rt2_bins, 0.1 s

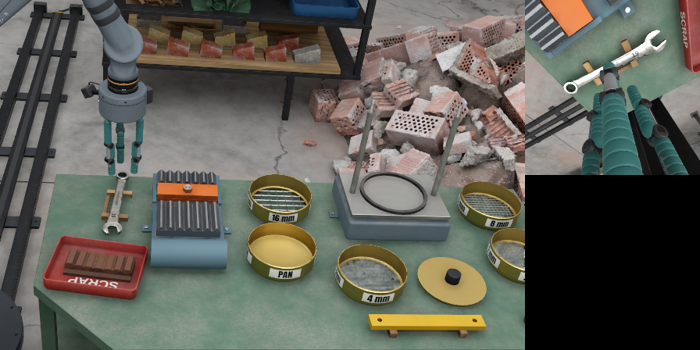R 484 -51 865, 0 0 -100, 18 -98 0, 42. Camera 544 -1446 1842, 15 81 -57, 99 -10 12

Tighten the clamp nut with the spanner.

0 124 128 119 128 128 141 172
